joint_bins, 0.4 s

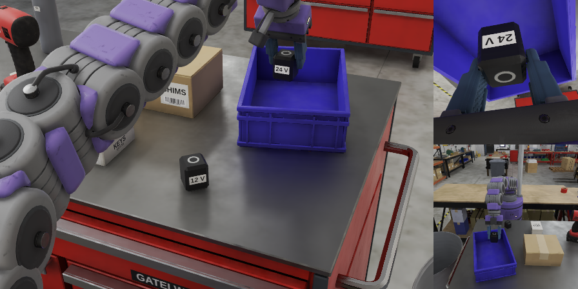R joints 7 24 11 0 -2 28 -12, 760 -313 136, 39 -12 -92, 30 95 1, 46. Torso joints 262. Camera -268 -290 578, 84 10 -53, 10 -99 -2

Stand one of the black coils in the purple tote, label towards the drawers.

133 135 126 123 135 128 128 98 128
